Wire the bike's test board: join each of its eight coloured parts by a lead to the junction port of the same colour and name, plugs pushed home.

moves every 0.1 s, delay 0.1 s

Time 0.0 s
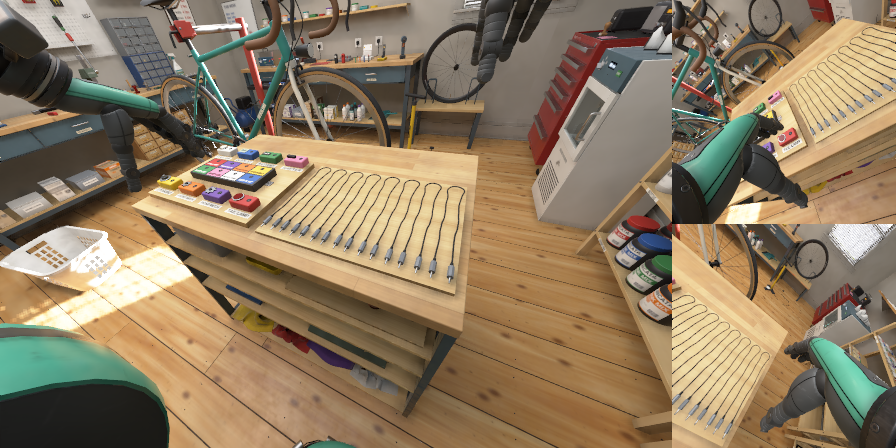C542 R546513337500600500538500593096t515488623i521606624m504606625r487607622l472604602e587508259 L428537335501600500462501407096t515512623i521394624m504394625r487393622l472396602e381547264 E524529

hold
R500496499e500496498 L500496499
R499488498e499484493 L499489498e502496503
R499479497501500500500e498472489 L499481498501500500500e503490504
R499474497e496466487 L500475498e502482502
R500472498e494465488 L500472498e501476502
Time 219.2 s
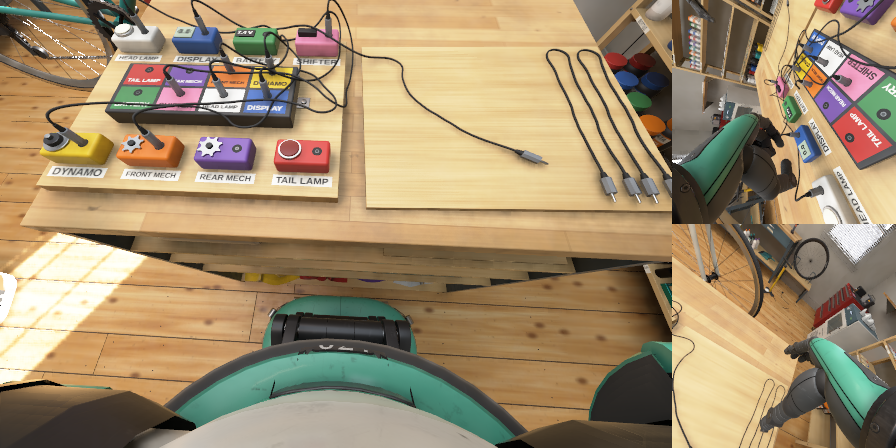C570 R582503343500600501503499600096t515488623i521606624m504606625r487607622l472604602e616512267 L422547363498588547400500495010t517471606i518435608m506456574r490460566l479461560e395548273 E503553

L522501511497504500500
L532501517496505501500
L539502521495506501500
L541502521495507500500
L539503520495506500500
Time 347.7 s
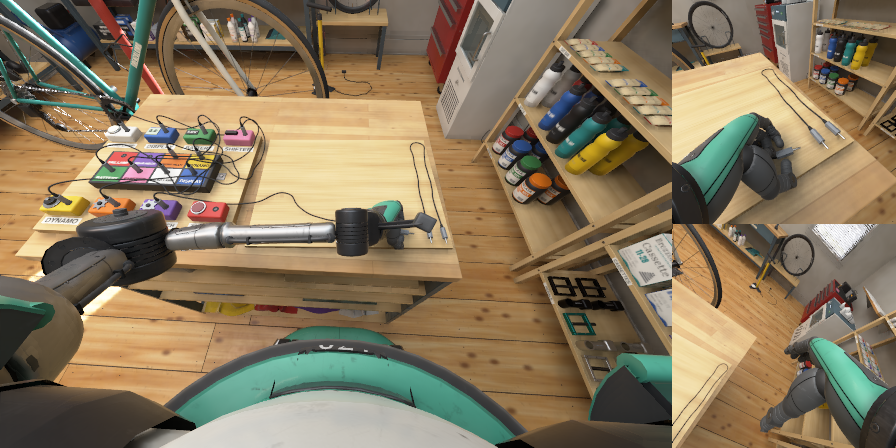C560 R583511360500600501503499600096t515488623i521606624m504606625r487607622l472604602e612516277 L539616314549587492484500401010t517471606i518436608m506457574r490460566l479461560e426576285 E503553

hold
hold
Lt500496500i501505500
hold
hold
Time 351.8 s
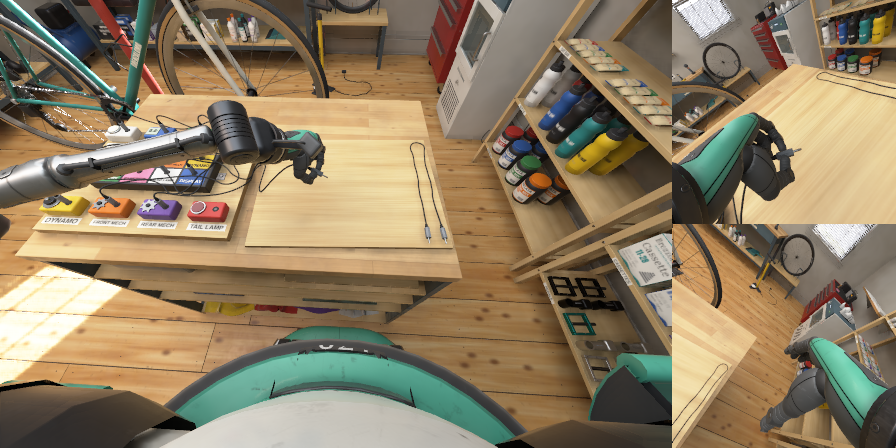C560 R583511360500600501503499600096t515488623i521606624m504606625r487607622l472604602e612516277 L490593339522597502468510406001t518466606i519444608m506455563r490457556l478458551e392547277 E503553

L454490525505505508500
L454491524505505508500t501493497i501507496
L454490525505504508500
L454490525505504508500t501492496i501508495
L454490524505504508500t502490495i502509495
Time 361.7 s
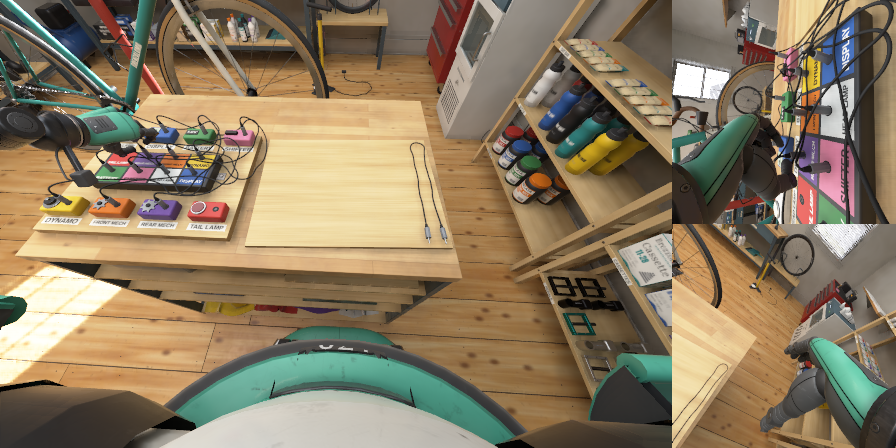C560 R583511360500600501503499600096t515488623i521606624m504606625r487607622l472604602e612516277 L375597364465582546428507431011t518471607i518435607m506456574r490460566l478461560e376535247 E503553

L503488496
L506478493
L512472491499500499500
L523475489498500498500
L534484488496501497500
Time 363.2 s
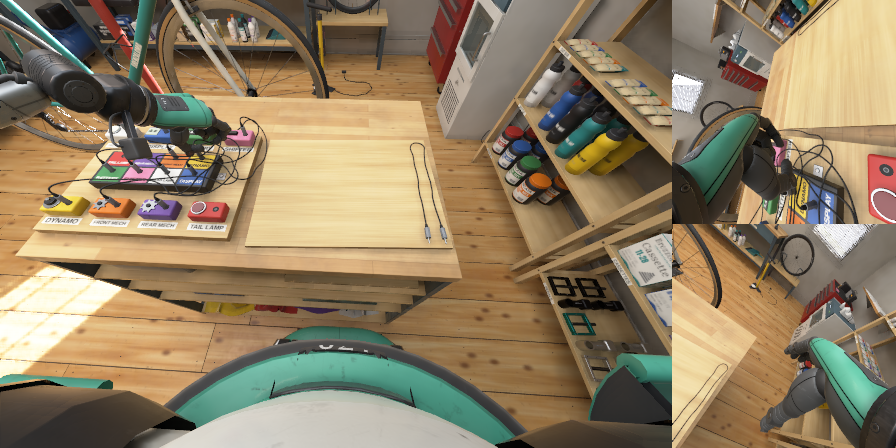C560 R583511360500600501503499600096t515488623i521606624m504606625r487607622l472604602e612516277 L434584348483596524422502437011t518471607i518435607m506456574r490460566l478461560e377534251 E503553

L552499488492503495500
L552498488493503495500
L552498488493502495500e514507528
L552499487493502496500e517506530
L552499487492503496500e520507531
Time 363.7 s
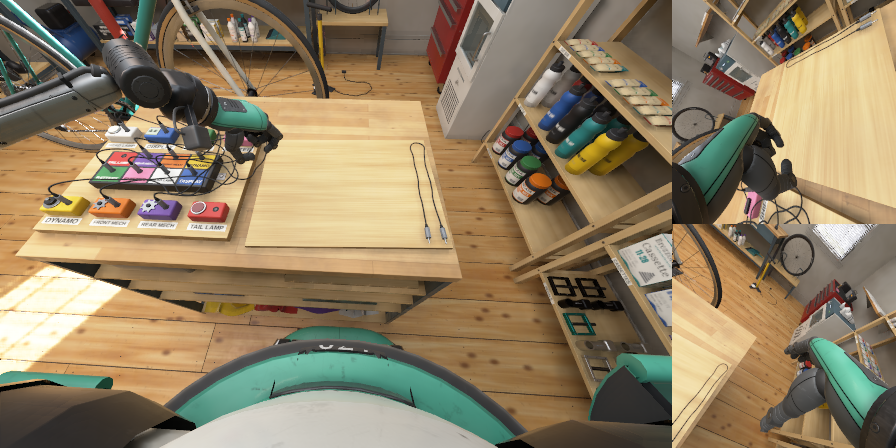C560 R583511360500600501503499600096t515488623i521606624m504606625r487607622l472604602e612516277 L463583341492599511420501440011t518471607i518435607m506456574r490460566l478461560e383539265 E503553

L552499488492503495500e523509531
L552499488493502495500e525508530
L552500487493502495500e527507529
L552500488493503495500
L551501488493503495500
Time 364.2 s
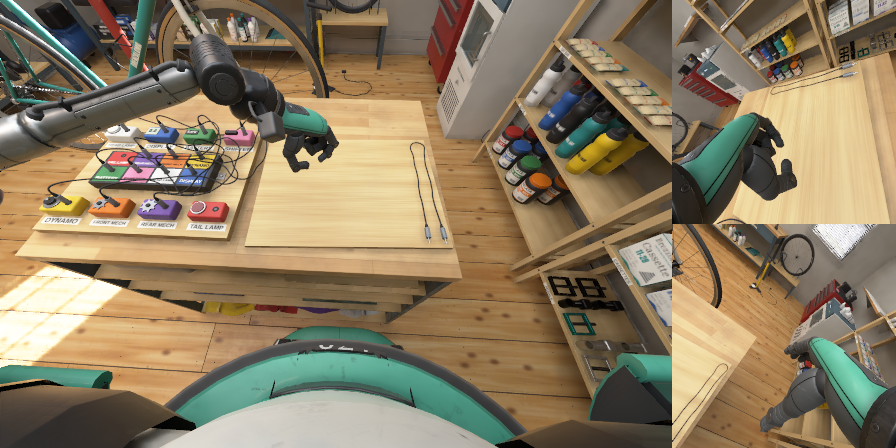C560 R583511360500600501503499600096t515488623i521606624m504606625r487607622l472604602e612516277 L492583335501600497417499444011t518471607i518435607m506456574r490460566l478461560e395543282 E503553

L550506488493502495500
L550512488493502496500
L549517488493503496500e535512518
L548520489493503495500e534513514
L547521489493502495500
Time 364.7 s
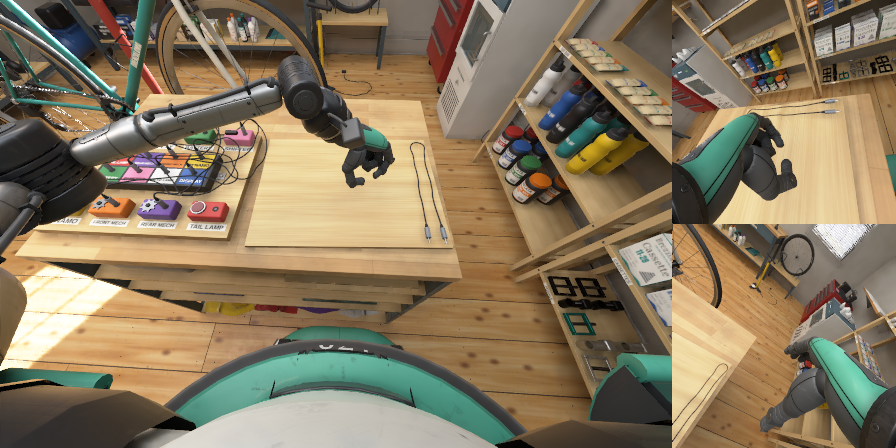C560 R583511360500600501503499600096t515488623i521606624m504606625r487607622l472604602e612516277 L517588329508598484414498449011t518471607i518435607m506456574r490460566l478461560e414549295 E503553

L547522489493502495500
L546522489493502495500
L543522490493502495500
L533522492495502496500
L522522495498501497500
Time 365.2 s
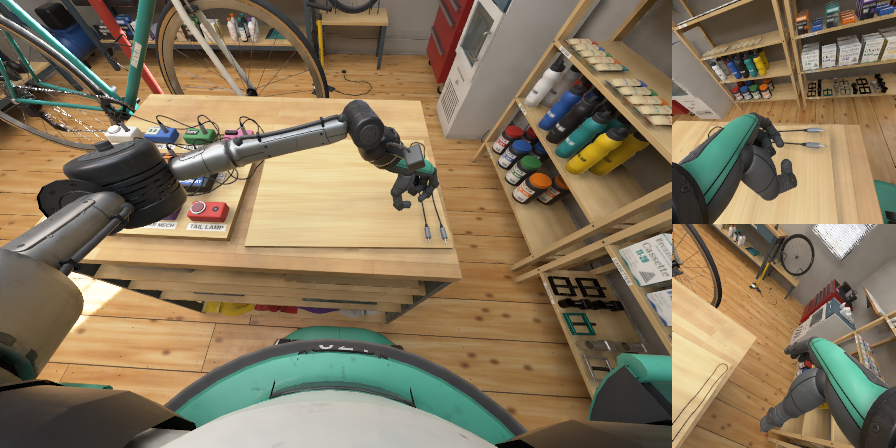C560 R583511360500600501503499600096t515488623i521606624m504606625r487607622l472604602e612516277 L545601322516594468412499453011t518471607i518435607m506456574r490460566l478461560e434558299 E503553

L510517498
L502511500
L499505500500500500500
hold
hold
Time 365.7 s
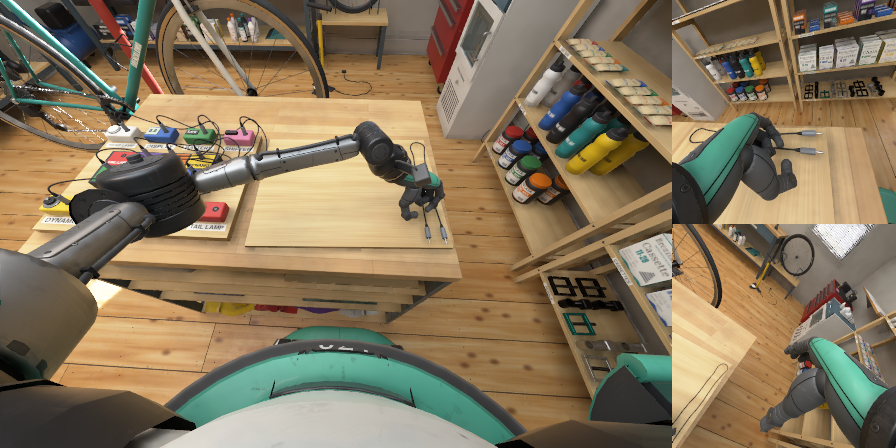C560 R583511360500600501503499600096t515488623i521606624m504606625r487607622l472604602e612516277 L549608321517593467411500454011t518471607i518435607m506456574r490460566l478461560e440562298 E503553

hold
hold
L502502496e500498501
L505504491
L509506487500499499500
L510507484
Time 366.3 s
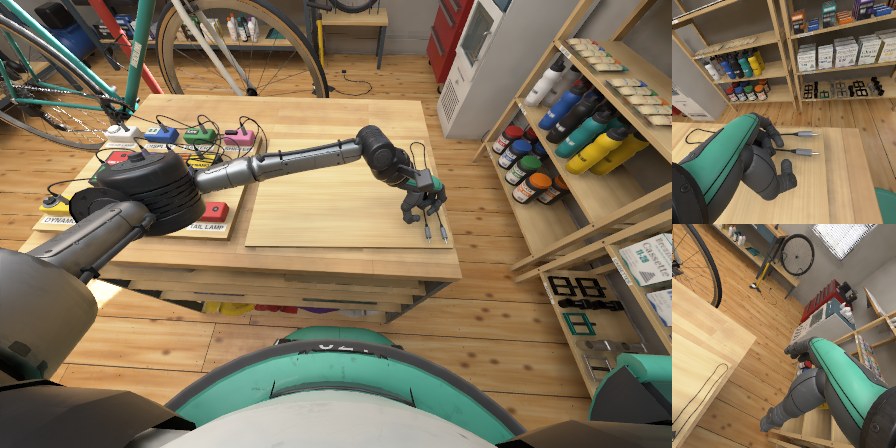C560 R583511360500600500503500600096t515488623i521606624m504606625r487607622l472604602e612516277 L551609319517593467411500453011t518471607i518435607m506456574r490460566l478461560e440562298 E503553

L509509485
L506510489
L503509494
L501508498
L500507499
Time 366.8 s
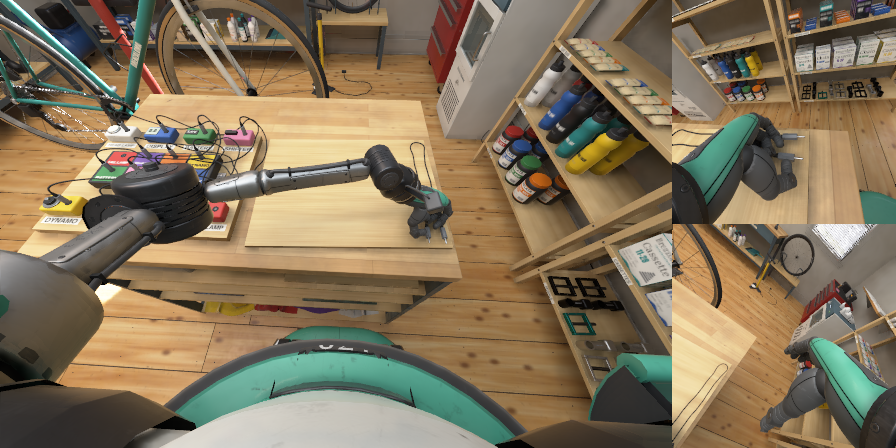C560 R583511360500600501503499600096t515488623i521606624m504606625r487607622l472604602e612516277 L554614314518593467412500453011t518471607i518435607m506456574r490460566l478461560e442565297 E503553

L500506499
L500505500
L500503500
L500503500
hold
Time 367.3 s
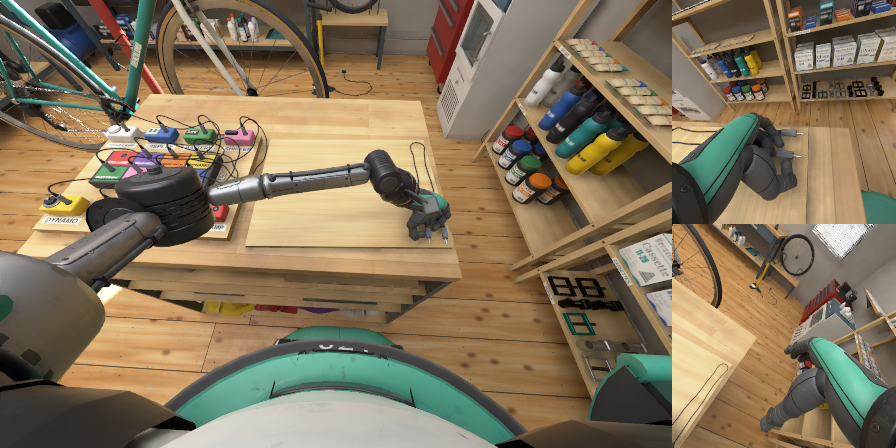C560 R583511360500600501503499600096t515488623i521606624m504606625r487607622l472604602e612516277 L554616314518593467412500453010t518471606i518435607m506456574r490460566l478461560e443566296 E503553

hold
Lt499499501i500501501
Lt499496501i500505501
hold
Lt500496500i501505500
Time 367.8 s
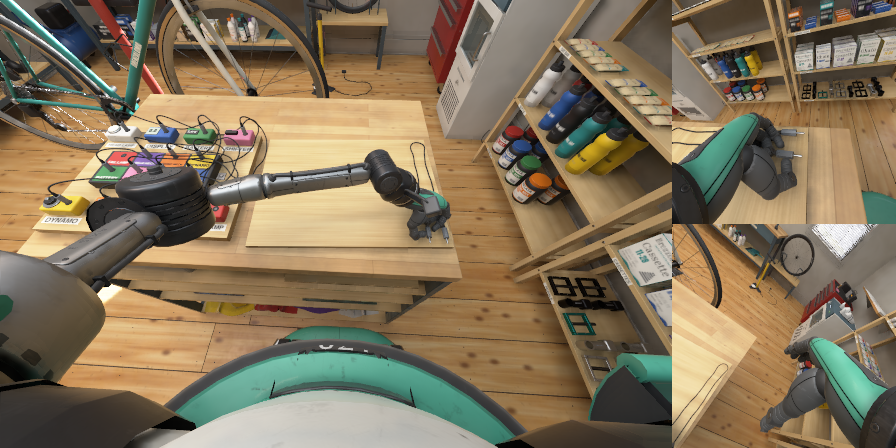C560 R583511360500600501503499600096t515488623i521606624m504606625r487607622l472604602e612516277 L555616314518593467412501453007t518469606i518438608m506456574r490460566l478461560e443566296 E503553

Li501505500
Lt500498500i501505500
Lt499502500i500501500
L499503499t499499499i500501499m500500499r500500499l501500499
Lt499496498i500503498m500500497r500500497l501500497
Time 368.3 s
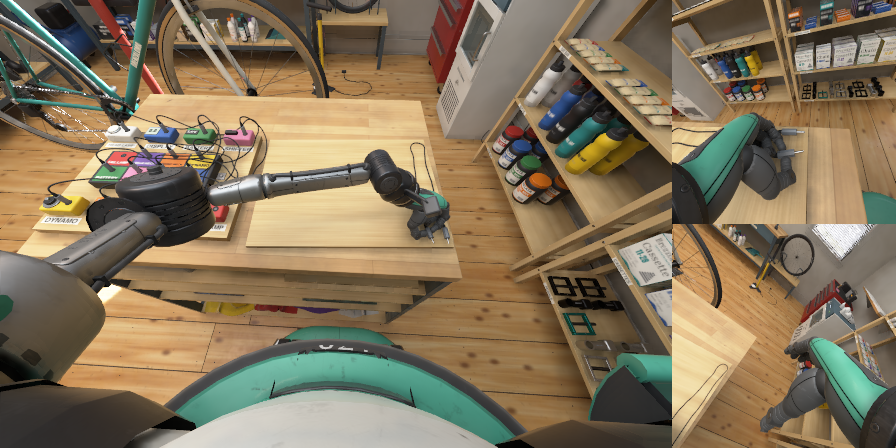C560 R583511360500600501503499600096t515488623i521606624m504606625r487607622l472604602e612516277 L555616314518593467412501453003t518467606i519443608m506456574r490460566l478461560e443566296 E503553

Lt500496498
Lt500495498i501505498m500500497r500500497l501500497
Lt500496499m500500497r500500497l501500498
Lm500500497l501500498
Lm500500497r500500497l500500498
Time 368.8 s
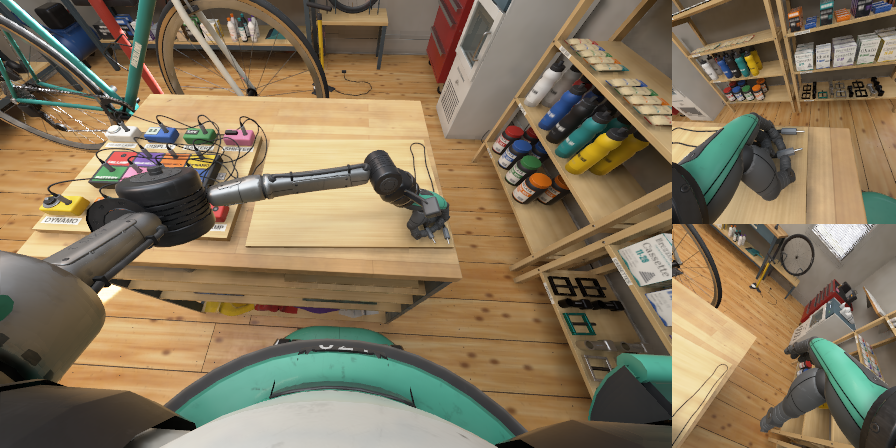C560 R583511360500600501503499600096t515488623i521606624m504606625r487607622l472604602e612516277 L555616314518593467412501453001t519466605i519443607m507456569r490460562l479461555e443566296 E503553

hold
Lm500500497r500499497l500500498
hold
Lm500500497r500499498l500499498
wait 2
Lm500499498r499499499l500499499
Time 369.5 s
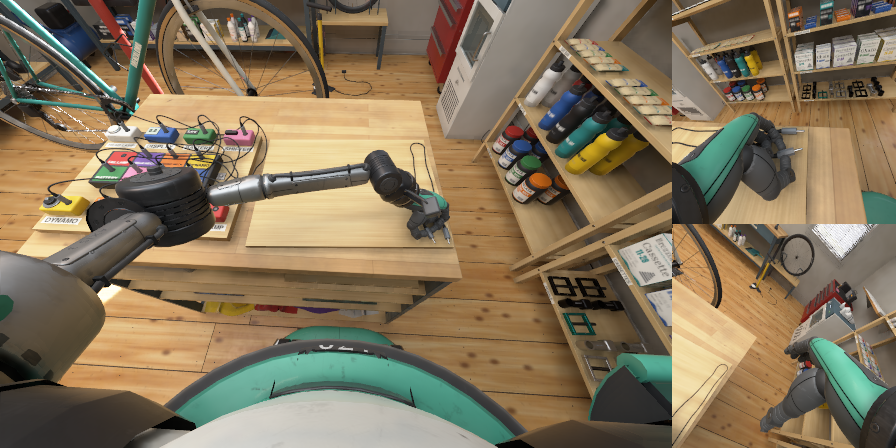C560 R583511360500600501503499600096t515488623i521606624m504606625r487607622l472604602e612516277 L555616314518593467412501453001t519466606i519443607m507456564r490459557l479460552e443566296 E503553

L500500500t500492497i501508497m500499500l500499500
L500497500t501488494i502512494r500498499
L500490500t501487493
L499482500t500490495i502509496m500500499r500499499l500499499
L496475501501500500500t500494497i501506498
L491471501502500500500e489485506
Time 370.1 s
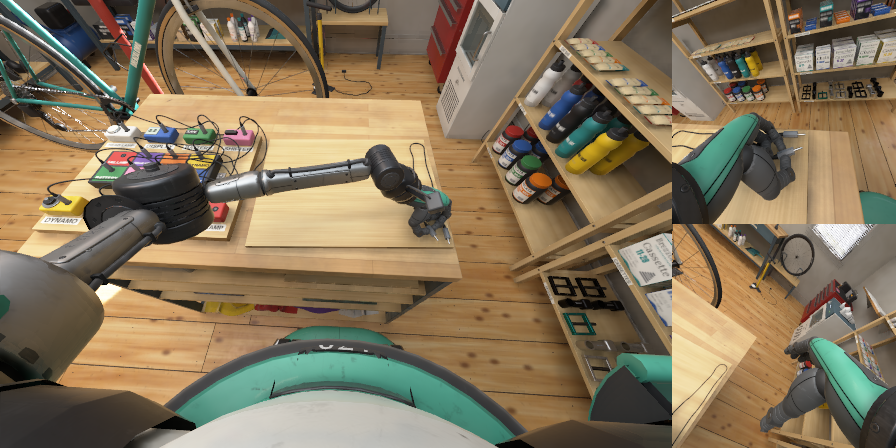C560 R583511360500600500503500600096t515488623i521606624m504606625r487607622l472604602e612516277 L554612314518593467412500453001t519465606i519444607m507455563r490457556l478458551e442565297 E503553

L478474502505501501500
L463481503508503502500t500493496i501507496
L454485504509503502500t500491496i501508496
L450486505511503503500t500490495i502509495
L448487505511504503500t500489494i502511494
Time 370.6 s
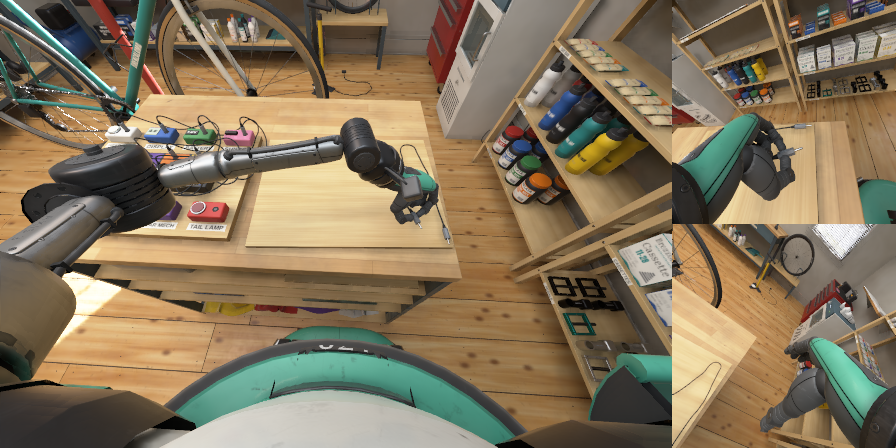C560 R583511360500600500503500600096t515488623i521606624m504606625r487607622l472604602e612516277 L542601315516596476411503455001t518465606i519444608m507455563r490457556l478458551e428558297 E503553

L448488505511504503500t501487493i502512493e454483485
L448488505511504503500t501486492i503513492
L448488505511504503500
L448488505511503503500
L448488506511503503500t502486492
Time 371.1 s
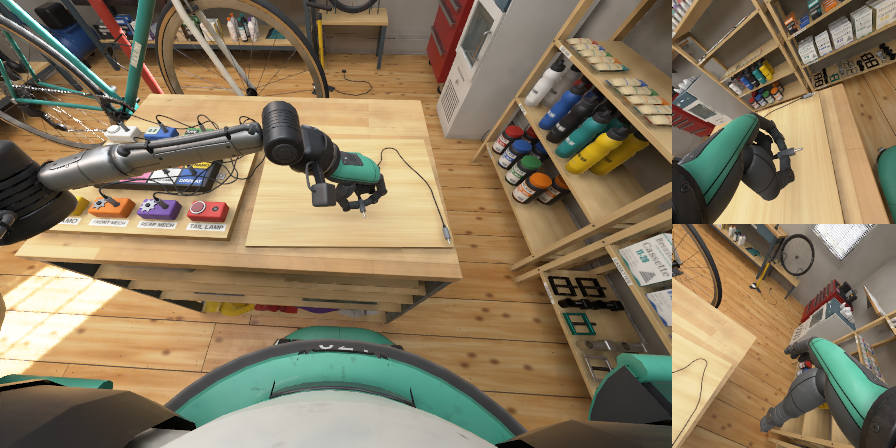C560 R583511360500600500503500600096t515488623i521606624m504606625r487607622l472604602e612516277 L511593318509600499408508462000t518465606i519445608m507455563r490457556l478458551e403550287 E503553

L448488508511504504500
L448488509511504504500
L448488509511503503500
L448489509511503503500
L449489509511503503500
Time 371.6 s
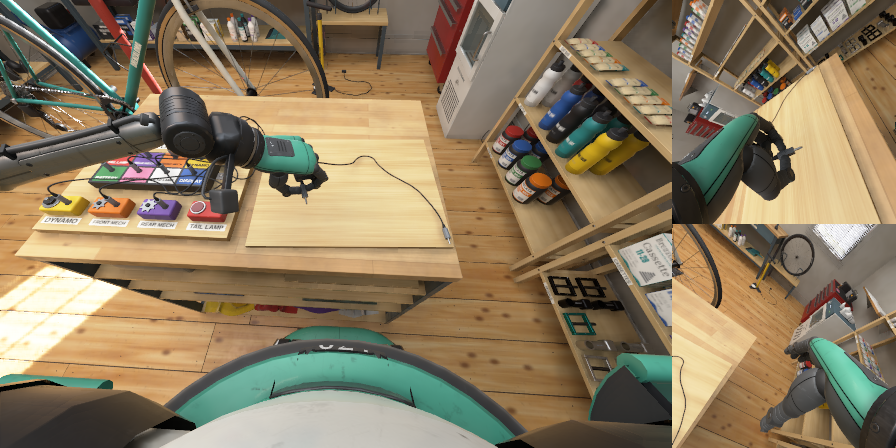C560 R583511360500600500503500600096t515488623i521606624m504606625r487607622l472604602e612516277 L483587323504598520405509470000t518465606i519445608m507455562r490457556l478458551e384541267 E503553

L449489508511503503500
L448489507511504503500t501488493i502510494
L448491505512504503500t501489494i502509495
L450498503512503503500t501488493i502510494
L452507501511503503500t500492496i501507497
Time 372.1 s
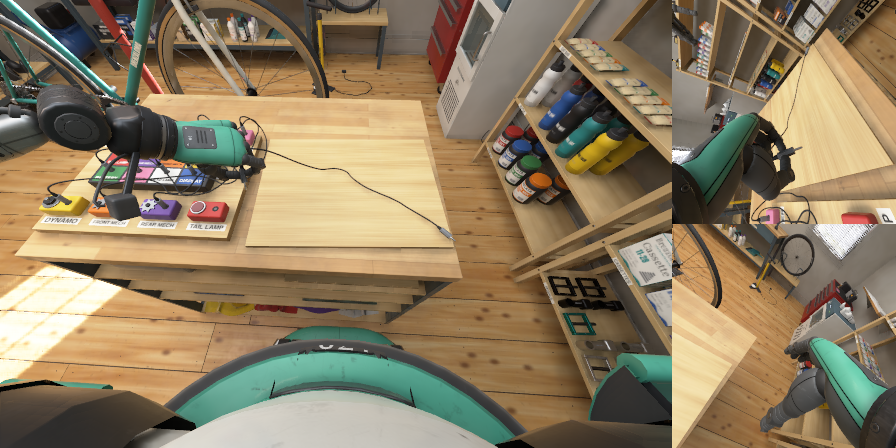C560 R583511360500600500503500600096t515488623i521606624m504606625r487607622l472604602e612516277 L454581327500591540403510478000t518465606i519445608m507455563r490457556l478458551e375531242 E503553

L456518499511503503500t501494497i501505498e500491468
L461527498510503503500
L473528498507502502500i501506497
L485526497504501502500t500493497
L494518498
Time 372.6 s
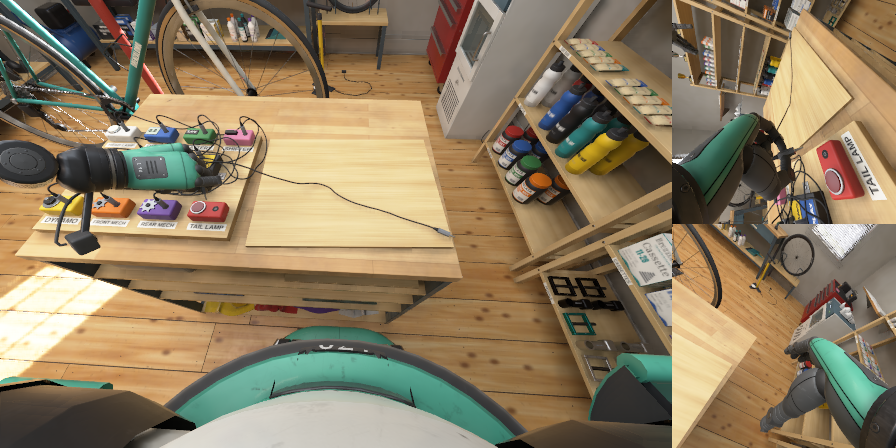C560 R583511360500600501503499600096t515488623i521606624m504606625r487607622l472604602e612516277 L432590327499583556402509484001t519465606i519444608m507455563r490457556l478458551e375526226 E503553

L499510499
L501504499
hold
hold
hold
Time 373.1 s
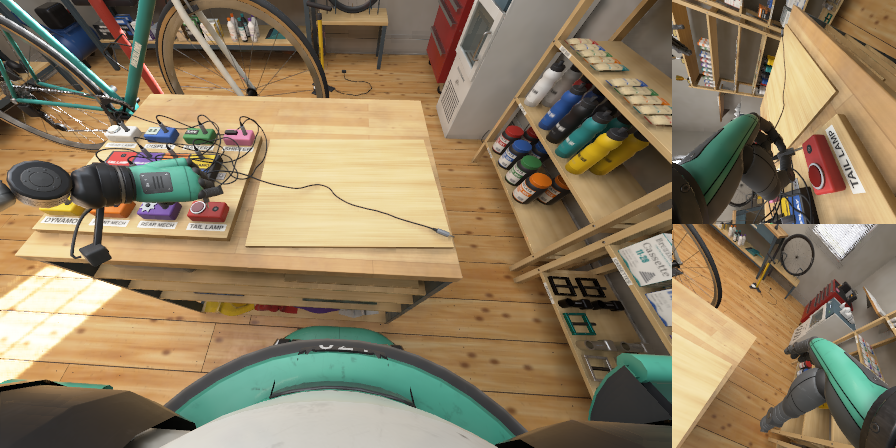C560 R583511360500600501503499600096t515488623i521606624m504606625r487607622l472604602e612516277 L431596326498582558401508485001t518466606i519444608m507455562r490457556l478458551e375527227 E503553

hold
L500504501504500500500
L500508502508500501500t500494497i501505497
L501508503507500501500
L502507504505500501500
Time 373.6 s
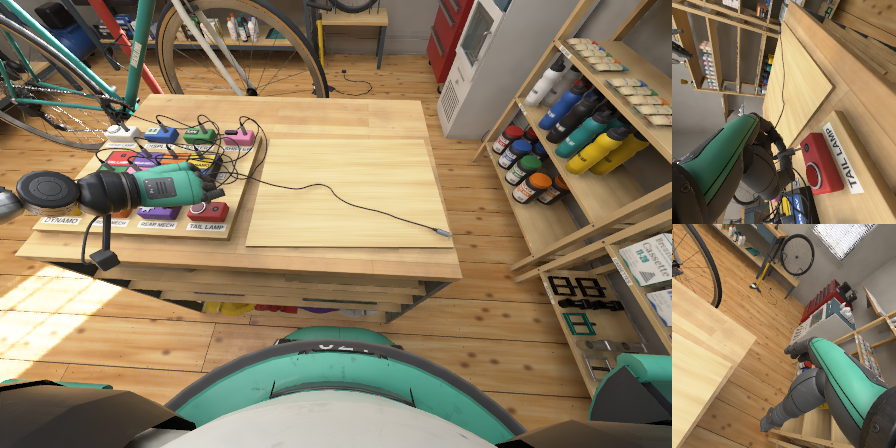C560 R583511360500600501503499600096t515488623i521606624m504606625r487607622l472604602e612516277 L431598327497577563401508485001t518466606i519444608m507455562r490457556l478458551e375527226 E503553

L502506505
L503506504
L502504502t501495497
L500502499
L499500496499500499500
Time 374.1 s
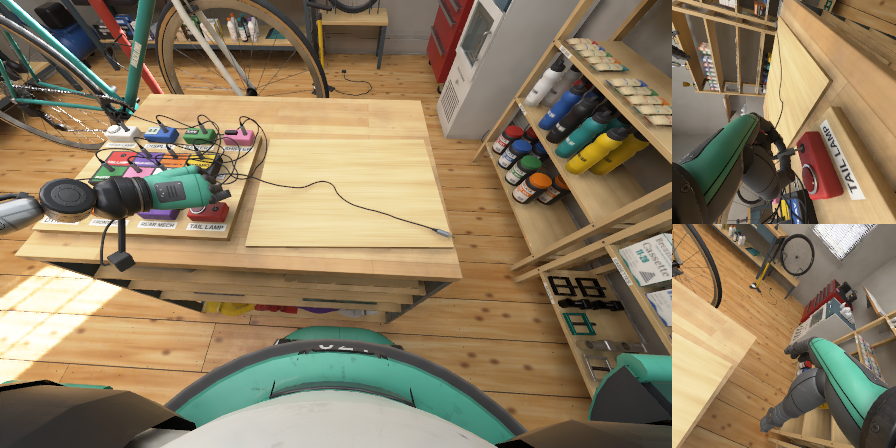C560 R583511360500600500503500600096t515488623i521606624m504606625r487607622l472604602e612516277 L432601329496575566401508486001t518466606i519444608m507455562r490457556l478458551e375528229 E503553

L500498494497500499500
L500498493496500500500
L500498493496500500500
L501499493496500499500t500494497
L500500494496500499500
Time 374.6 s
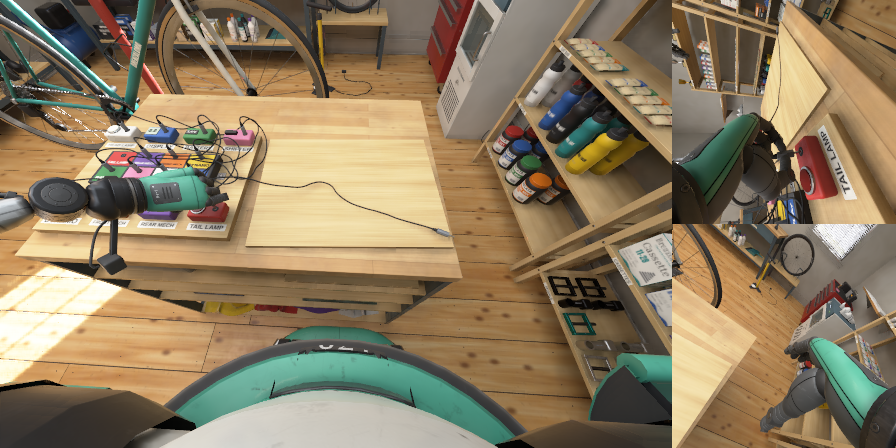C560 R583511360500600500503500600096t515488623i521606624m504606625r487607622l472604602e612516277 L432600326497579561401508485001t518466606i519444608m507455562r490457556l478458551e375527227 E503553

L500501496497500500500t500495498i501506497
L500501497498500500500
L500501498
L500501499t501493497i502507496
Lt501492496i502508495
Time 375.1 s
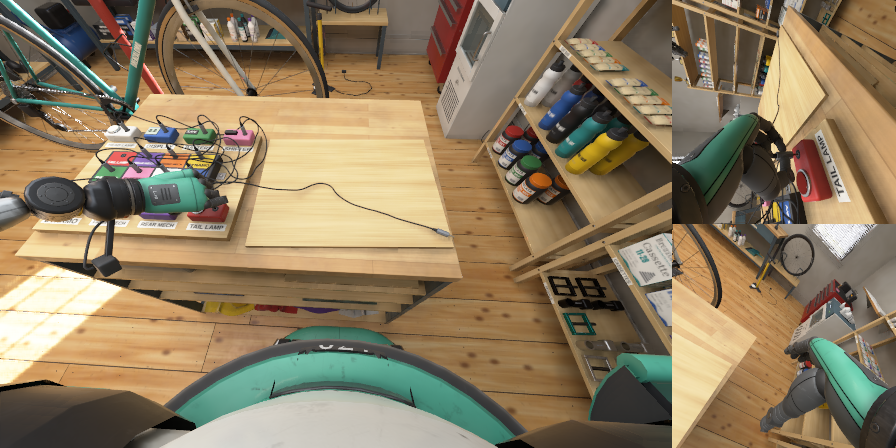C560 R583511360500600500503500600096t515488623i521606624m504606625r487607622l472604602e612516277 L432600324498581558401508485001t518466606i518444608m507455562r490457556l478458551e375527227 E503553

Lt501491496i502509495
Lt501490495i501510494
Lt501489494i501511493
Li502512493
Lt502491496i502510495
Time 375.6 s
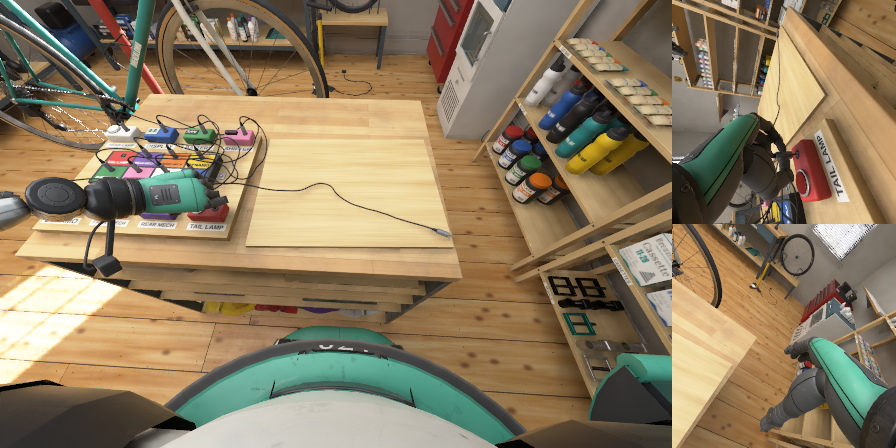C560 R583511360500600501503499600096t515488623i521606624m504606625r487607622l472604602e612516277 L432601324498581558401508485001t517465606i518444609m507455562r490457556l478458551e375527227 E503553

Lt501494497i501507496
Lt502491496i502510495
L499500499i502510494
Lt501490495
L499501499t502488494i503512492
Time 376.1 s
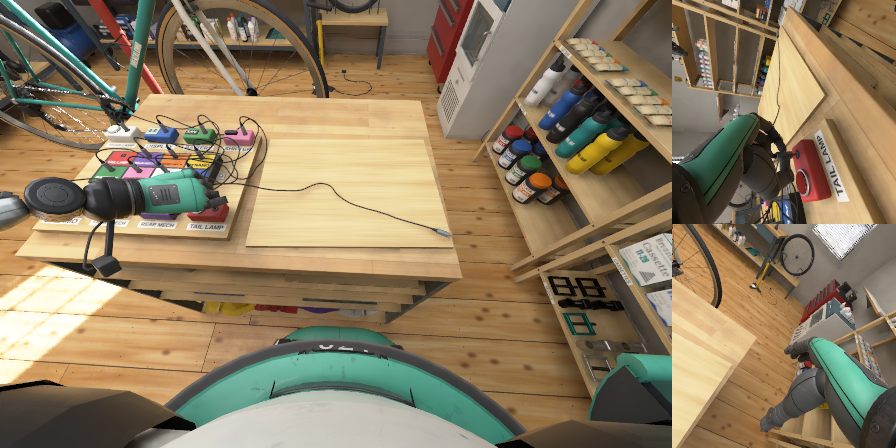C560 R583511360500600501503499600096t515488623i521606624m504606625r487607622l472604602e612516277 L432601324498581558401508485001t517466606i518444609m507455562r490457556l478458551e375527227 E503553

Lt502486493i503514491
L499502499t503484491i504516489
Lt503482490i504518488
Lt503480488i504519486
Lt503479487i505520485
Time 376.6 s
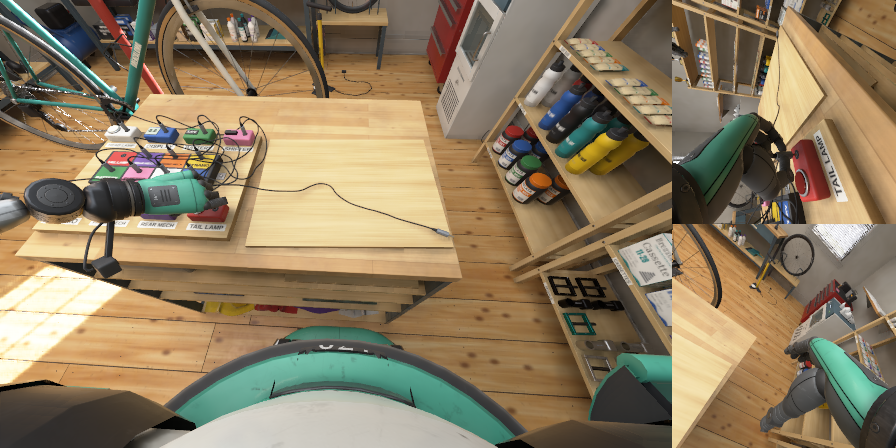C560 R583511360500600501503499600096t515488623i521606624m504606625r487607622l472604602e612516277 L432601324498581558401508485001t517465607i518444609m507455563r490457556l478458551e375527227 E503553

hold
hold
L499502500t504475483i506524481
L499503500t504474482i506525480
L499504500
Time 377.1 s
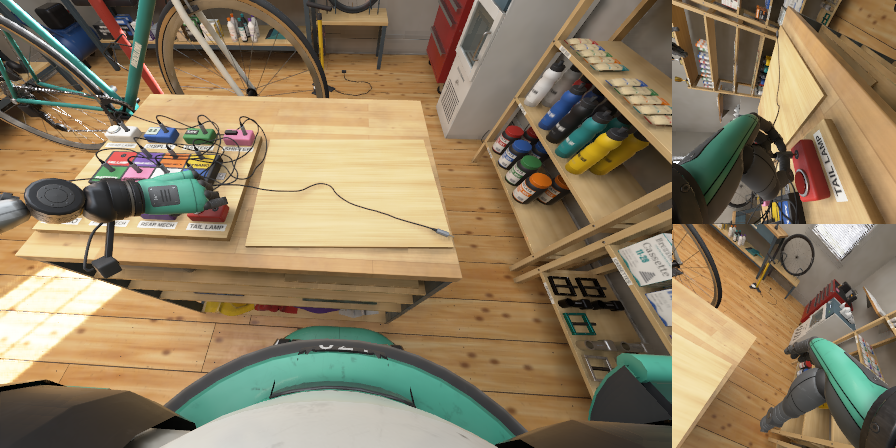C560 R583511360500600501503499600096t515488623i521606624m504606625r487607622l472604602e612516277 L432601324498581558401508485001t517465607i518444609m507455562r490457556l478458551e375527227 E503553

L498505500t504474481i506525479
L498505500
L499503500
hold
hold
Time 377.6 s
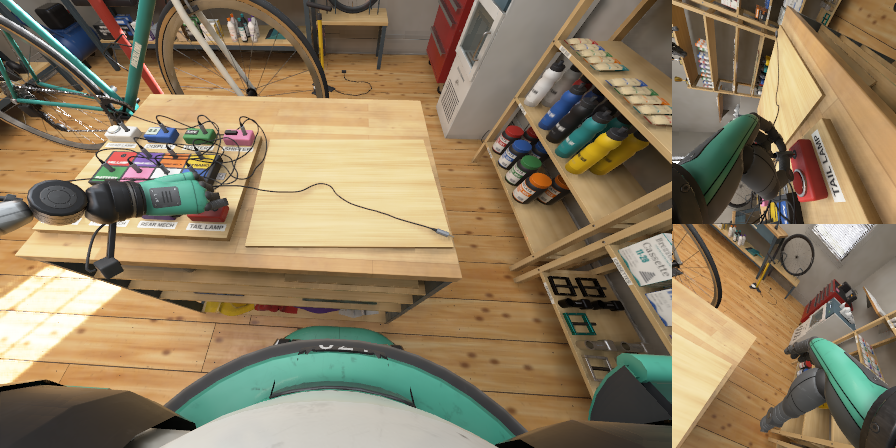C560 R583511360500600501503499600096t515488623i521606624m504606625r487607622l472604602e612516277 L432602324498581558401508485000t517464607i518443609m507455562r490457556l478458551e375527227 E503553

L498504500
L498505499
L498507499
L498508499499500500500
L498508499
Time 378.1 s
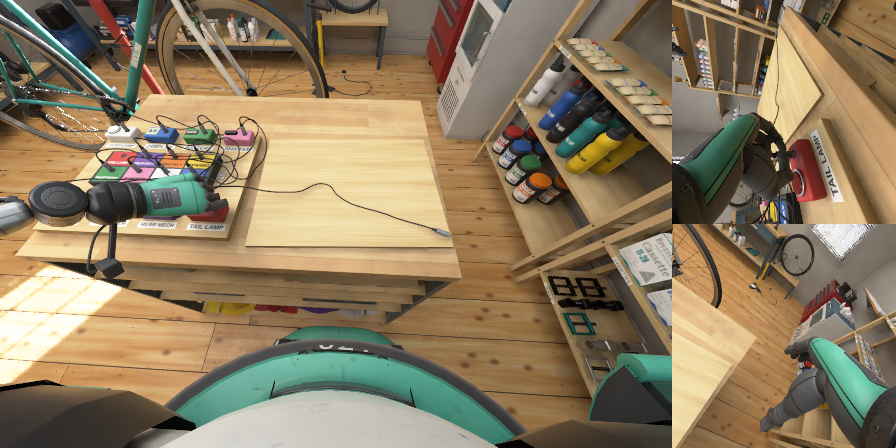C560 R583511360500600501503499600096t515488623i521606624m504606625r487607622l472604602e611516277 L431603324498581558401508485000t516464606i518443610m507455562r490457556l478458551e375527227 E503553

L499508499t506475482i507527477
L499509499
L499509499
hold
hold
L500504500t505477484i506525480m500500501r500500501l501501501
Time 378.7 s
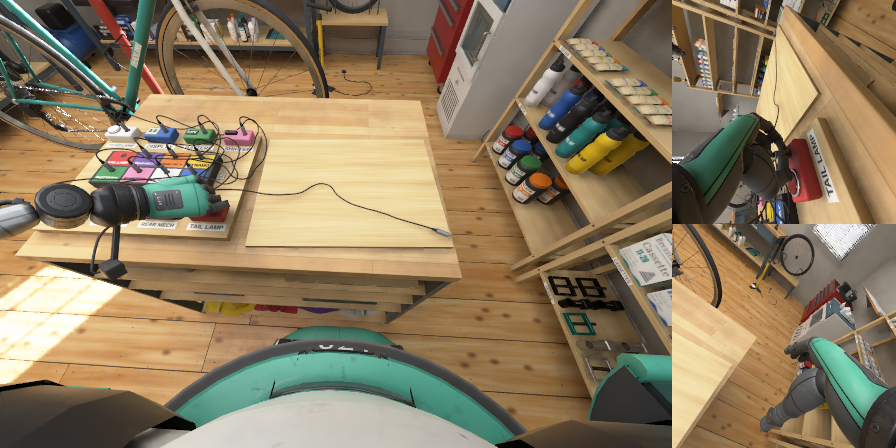C560 R583511360500600501503499600096t515488623i521606624m504606625r487607622l472604602e612516277 L431604324498581558401508485000t516463606i518442610m507455562r490457556l478458551e375528228 E503553

L500502501t503488494i503514489m500501505r500501504
L500501501t502501500i500499496m500501509r500502509l501503505
L500499500t502507501i499493498m500501507r500501506l501502508
L500493499t502508500i498492498m499500507r500501504
L500485500m499500504r500500504
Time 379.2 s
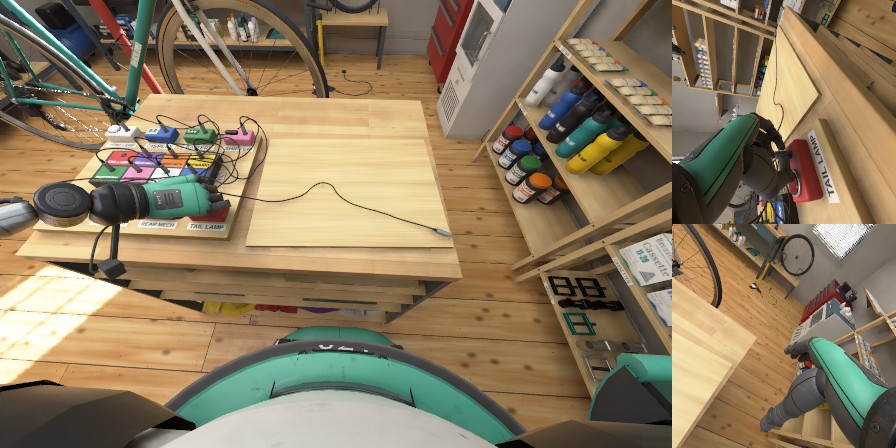C560 R583511360500600501503499600096t515488623i521606624m504606625r487607622l472604602e612516277 L432603323498582558401508485005t517467606i518439607m507456569r490459563l479461557e375527228 E503553

L500483499t500502500i500498500m500500506r500500503
L500486498m500500503r500500502
L500492499m500500502
hold
Li500501500
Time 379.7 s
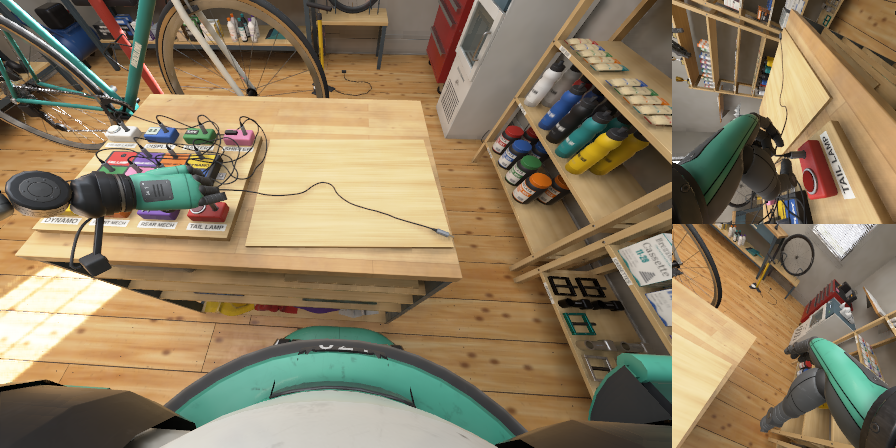C560 R583511360500600501503499600096t515488623i521606624m504606625r487607622l472604602e612516277 L432597323498582558401508485010t518471606i518435607m506456574r490459566l479461559e375525225 E503553

hold
hold
hold
L500494499
L500488499
L501479498
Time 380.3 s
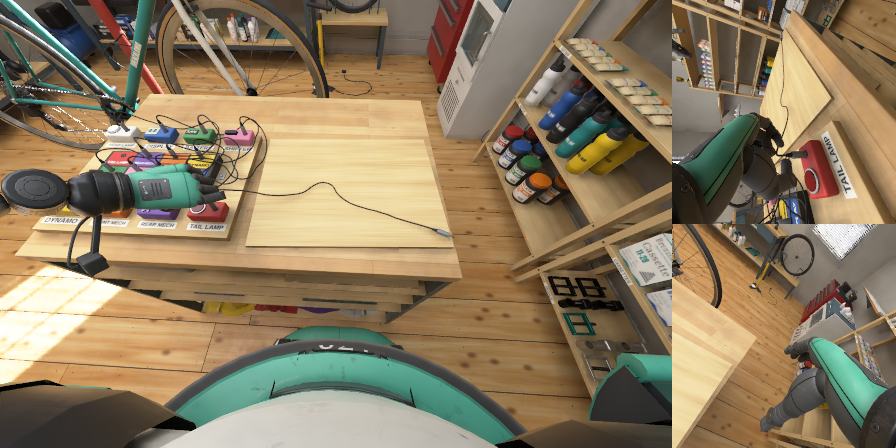C560 R583511360500600501503499600096t515488623i521606624m504606625r487607622l472604602e612516277 L432595323498582558401508485010t518471606i518435607m506456574r490459566l479461559e375525224 E503553

L505473498499499499500
L517475503496497497500
L530482509493495496500
L543490512491492494500
L550495511489490492500
